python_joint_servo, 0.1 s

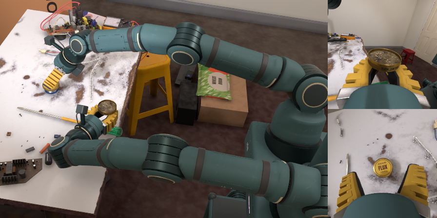R joints -6 74 -42 43 34 33 160, 843 -279 71, 57 -5 -82, -8 -100 0, 81. L joints -2 83 7 49 56 90 55, 618 -116 104, -41 -91 0, -91 41 0, 10. Torso joints 28. Camera 425 721 965, 2 -72 -70, -99 -13 10
right.servo_j([-0.101, 1.296, -0.740, 0.758, 0.601, 0.568, 2.801])
right.gripper.move(0.081)
left.servo_j([-0.036, 1.454, 0.127, 0.851, 0.975, 1.564, 0.952])
left.gripper.move(0.010)
torso.move(0.028)

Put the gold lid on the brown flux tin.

right.servo_j([-0.050, 1.376, -0.748, 0.622, 0.603, 0.589, 2.838])
right.gripper.move(0.080)
left.servo_j([-0.036, 1.455, 0.127, 0.849, 0.975, 1.565, 0.953])
left.gripper.move(0.009)
